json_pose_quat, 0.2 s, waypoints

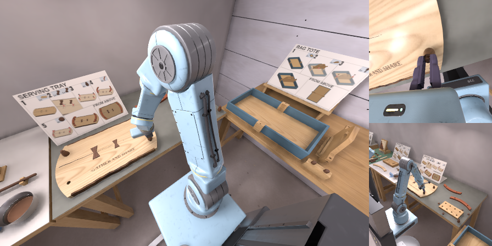R 438 61 79, 29 -6 -95, -20 -98 0, 11. Base. Camera 4 139 616, 54 -39 -75, -58 -81 0
{"arm": {"position": [0.438, 0.061, 0.079], "rotation": [0.015, 0.984, -0.099, 0.150], "gripper": 0.011}, "base": [0.000, 0.000, 0.000]}

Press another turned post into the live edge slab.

{"arm": {"position": [0.438, 0.061, 0.071], "gripper": 0.000}}
